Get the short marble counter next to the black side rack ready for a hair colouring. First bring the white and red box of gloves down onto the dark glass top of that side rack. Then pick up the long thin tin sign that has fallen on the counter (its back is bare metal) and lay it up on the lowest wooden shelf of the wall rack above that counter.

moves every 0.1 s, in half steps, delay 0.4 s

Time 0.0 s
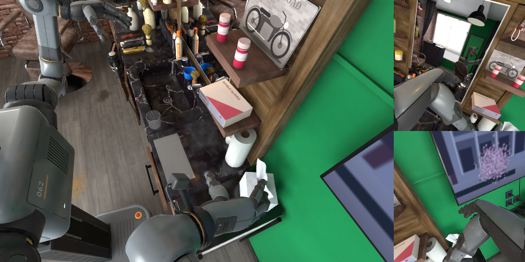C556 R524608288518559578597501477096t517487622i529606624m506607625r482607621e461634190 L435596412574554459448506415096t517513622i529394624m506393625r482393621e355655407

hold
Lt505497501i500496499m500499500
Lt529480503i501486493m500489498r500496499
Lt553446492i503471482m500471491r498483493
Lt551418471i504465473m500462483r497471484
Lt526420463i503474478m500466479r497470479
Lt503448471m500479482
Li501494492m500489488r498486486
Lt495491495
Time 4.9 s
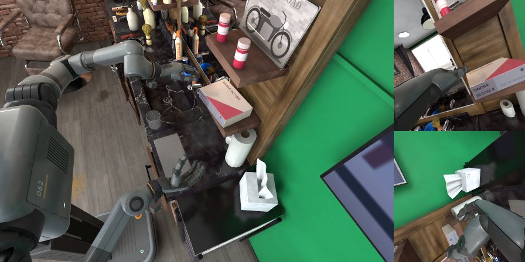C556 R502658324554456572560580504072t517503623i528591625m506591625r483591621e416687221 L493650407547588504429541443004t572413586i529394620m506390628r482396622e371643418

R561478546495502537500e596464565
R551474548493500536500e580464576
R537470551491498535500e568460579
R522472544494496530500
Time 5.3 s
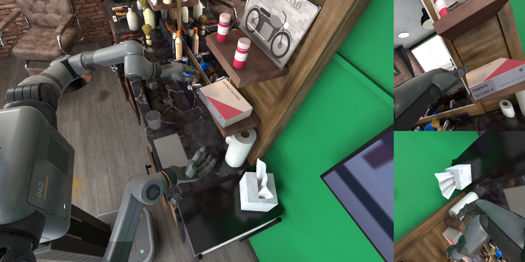C556 R515653330565469569537593507072t517503623i528591625m506591625r483591621e440683226 L493650406547588505429541443004t571413586i529396621m506390628r482396622e371643418

R512478533495496522500
R507488518496498514500
hold
hold
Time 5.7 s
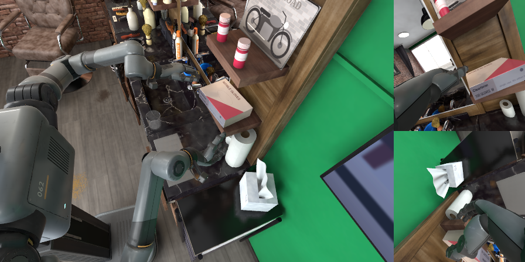C556 R526648340571490570511599503072t517503623i528591625m506591625r483591621e458675241 L493650406547588505429541443004t571413586i529396621m506390628r482396622e371643418

hold
hold
hold
R512500512 L506510502
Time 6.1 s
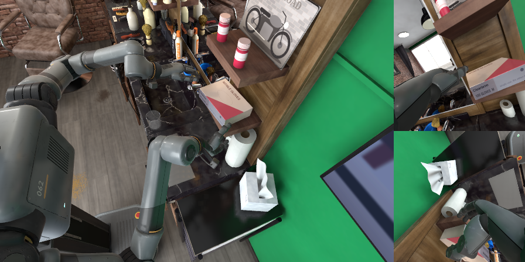C556 R528646345570500572500600500072t517503623i528591625m506591625r483591621e464671247 L493650407547588504429541443004t571413586i529396621m506390628r482396622e371643418

R526500526 L511520505
R542502540 L518530508
R551506548 L524536510
R547504547e534460523 L521538507
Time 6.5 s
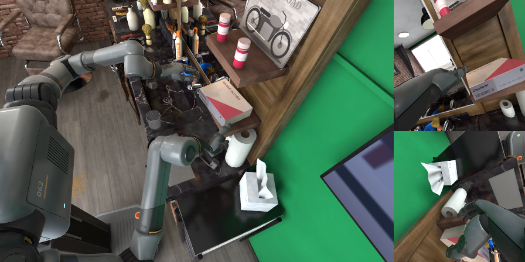C556 R529646345570500571500600500072t517503623i528591625m506591625r483591621e464671247 L493650406547588505429541443004t571413586i529396621m506390628r482396622e371643418

R538500538e530464517 L515534500
R529498528 L508528492
R520498524 L504520486
R507498520 L506510485
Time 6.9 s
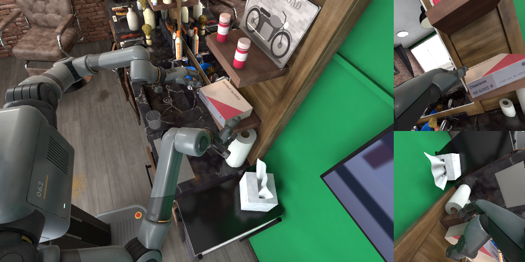C556 R538646354570500572500600500072t517503623i528591625m506591625r483591621e468666253 L498657408547588504429541443004t571413586i529396621m506390628r482396622e373645417

R493500517e508488501 L506504485
R479500504500504500500e509492489 L499500493500504500500
R464500493500508500500e501504487 L488500497500508500500
R450500489502512501500 L477498499500514500500
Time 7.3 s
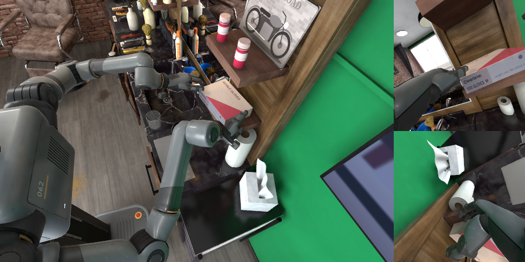C556 R544646360570500571500600500072t517503623i528591625m506591625r483591621e473660257 L500663406547588504429541443004t571413586i529396621m506390628r482396622e374648416

R444498489502512501500 L468498499500518500500
R446498490502512501500r500501500 L470498500500516500500i500502500
R454498491501510503500r500501500 L478498499500512500500i500502500
R474500495501506503500 L490498498i500502500
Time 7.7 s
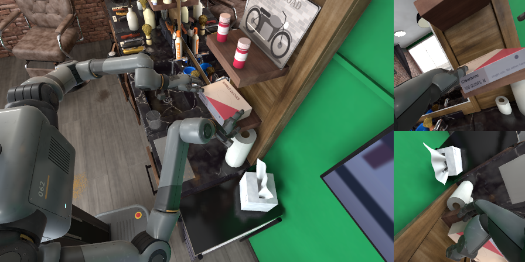C556 R540647360573500568501600499072t517503623i528591625m506591625r484590621e474659256 L499663405547588503427541445005t571413586i529394620m506390628r482396622e374648416

L499498497500504500500
R497500501 L502498496
hold
R496500500 L498498499
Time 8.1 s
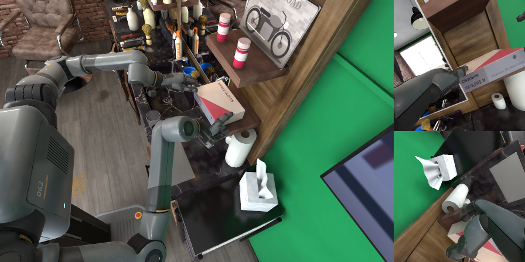C556 R530646358579500562500600499072t517503623i528591625m506591625r483591621e471662256 L493663406547588498422541452004t571413586i529395620m506390628r482396622e366643417

R492502488 L493498512
R490510474 L484500526
R490530467500502500500 L470506535500494500500e468500488
R488548473500504500500 L457510538500486500500e459512480
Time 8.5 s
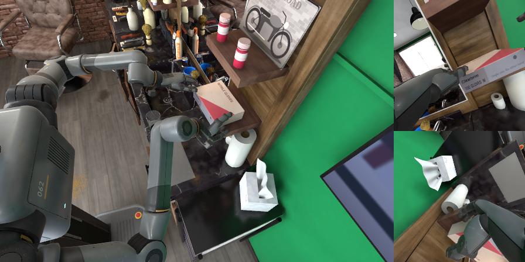C556 R530647357579500561500600500072t517503623i528591625m506591625r483591621e471662256 L493663406547588498422541453004t571413586i529396620m506390628r482396622e365643417

R484556491500506500500 L442518544500478500500i500499500
R481552514500506500500e477522508 L433522549500474500500
R479530543e494504530 L440520544500476500500
R478510567e519474543 L456514531500482500500
